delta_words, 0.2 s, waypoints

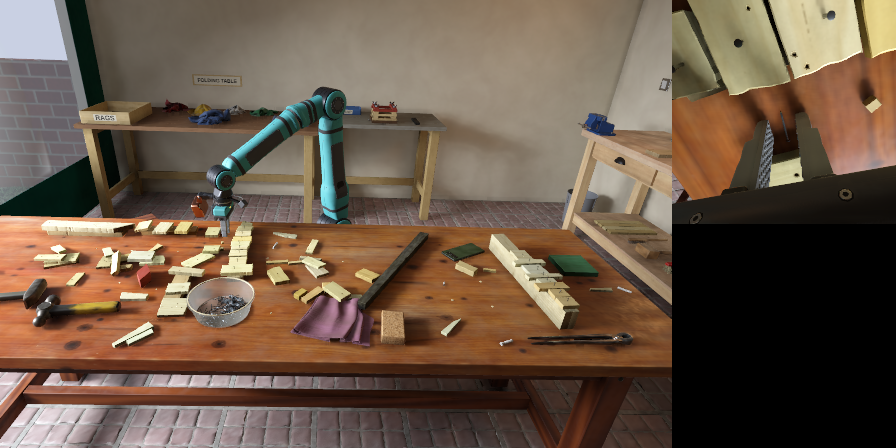R -404 761 1470, 0 100 1, -4 1 -100, 22. Base. Camera 1543, 2 44 90, 100 -4 0

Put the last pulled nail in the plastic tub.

R down 2 open 1 B500500500
